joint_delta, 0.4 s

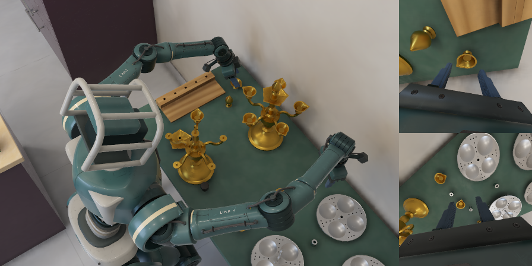R joints 111 33 -124 54 -63 84 -144, 598 -324 986, -1 -1 -100, -36 -93 1, 46. L joints 81 29 -97 44 101 -55 -21, 680 264 823, 32 -20 -93, 54 84 0, 60. Torso joints 359. Base. Camera -124 -665 2403, 29 43 -86, 83 -56 0

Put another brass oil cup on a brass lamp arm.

L463477515451504518458499 B500500500
